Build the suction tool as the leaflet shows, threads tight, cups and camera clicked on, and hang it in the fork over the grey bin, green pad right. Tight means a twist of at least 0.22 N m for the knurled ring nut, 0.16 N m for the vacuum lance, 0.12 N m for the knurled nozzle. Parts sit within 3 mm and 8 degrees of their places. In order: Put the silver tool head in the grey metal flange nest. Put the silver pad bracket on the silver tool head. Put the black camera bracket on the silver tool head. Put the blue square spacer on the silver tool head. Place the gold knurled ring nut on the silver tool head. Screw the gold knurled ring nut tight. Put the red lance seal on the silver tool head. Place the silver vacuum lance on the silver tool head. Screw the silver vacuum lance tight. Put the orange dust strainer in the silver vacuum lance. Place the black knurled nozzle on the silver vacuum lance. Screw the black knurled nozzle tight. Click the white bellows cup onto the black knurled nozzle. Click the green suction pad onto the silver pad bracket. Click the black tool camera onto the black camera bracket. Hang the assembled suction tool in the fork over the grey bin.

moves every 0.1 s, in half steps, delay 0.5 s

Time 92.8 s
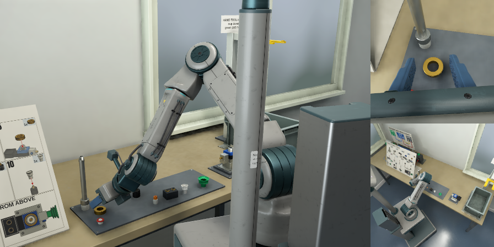C517 R437646516440566546560500580052e516542527

hold
R500500500500500500460
R500500500500500500460
R500500500500500500460
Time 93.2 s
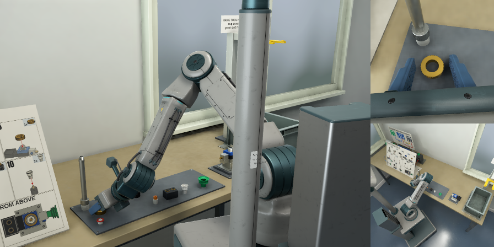C517 R437650516440566546560500580052e514546529

R500498500500500500490
R500498500500500500490
R500498500500500500490
hold
hold
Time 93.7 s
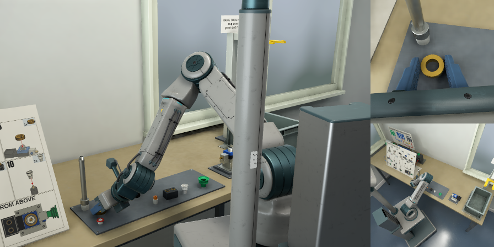C517 R437651516440566546560500580035e514546529

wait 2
R500490500
R502478500
R513462507500502500500
R528450519498506500500
R555446538495514497500
R576446553493520494500e579428478
R592454563493524494500e586432476
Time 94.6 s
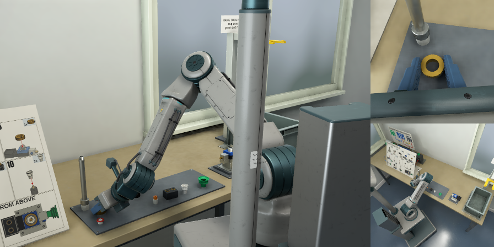C517 R436649516440566546560500580035e515544528

R598462569493526494500e586438469
R600470570495528495500e581446464
R600472570495528495500e573450460
R602476570497528497500
